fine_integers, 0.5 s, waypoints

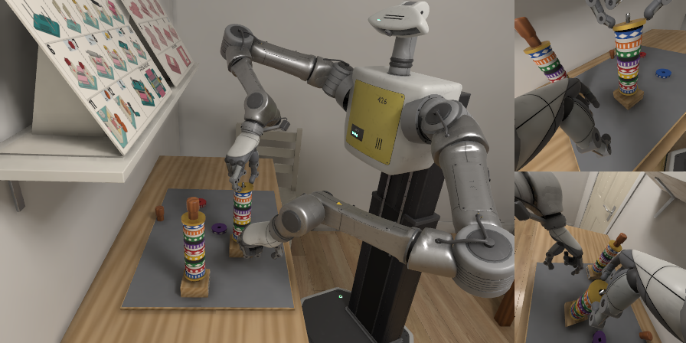R 545 10 1098, -6 7 -100, 85 52 -2, 30, tips 14 19 124, 17 81 124, 7 49 68, -11 47 60. L 549 141 964, -24 -25 -94, -79 61 4, 38, tips 13 -13 128, 16 -89 130, 7 -47 80, -11 -44 71. Base. Camera 882 816 1569, -38 -82 -44, -92 40 5
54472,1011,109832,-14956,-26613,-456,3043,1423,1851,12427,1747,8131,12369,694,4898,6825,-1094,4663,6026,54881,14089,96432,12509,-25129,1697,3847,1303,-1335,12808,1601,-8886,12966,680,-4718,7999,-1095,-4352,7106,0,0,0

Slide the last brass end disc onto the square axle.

54536,1027,109854,-14958,-26613,-445,3179,1420,1744,12539,1727,8228,12369,695,4847,6853,-1093,4650,6143,54859,14149,96423,12454,-25099,1830,3876,1272,-1280,12866,1606,-8882,12970,681,-4719,8010,-1097,-4352,7116,-19,15,2
